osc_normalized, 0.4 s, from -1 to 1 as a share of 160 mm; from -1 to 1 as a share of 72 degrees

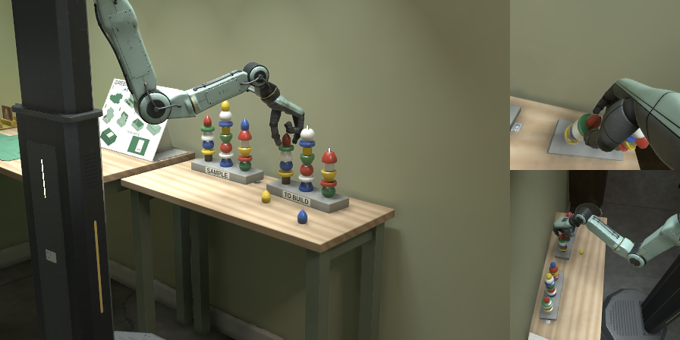R 580 -277 187, 0 0 -100, 88 -47 0, 25, tips 19 26 148, 20 87 150, 8 52 89, -13 48 79. Camera -1238 -1545 738, 76 59 -28, 61 -79 0

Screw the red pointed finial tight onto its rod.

[-0.001, -0.003, 0.016, 0.000, 0.000, -0.026, 0.78, 0.008, 0.063, 0.004, 0.007, -0.057, 0.007, 0.000, 0.000, 0.000, 0.000, 0.000, 0.000]
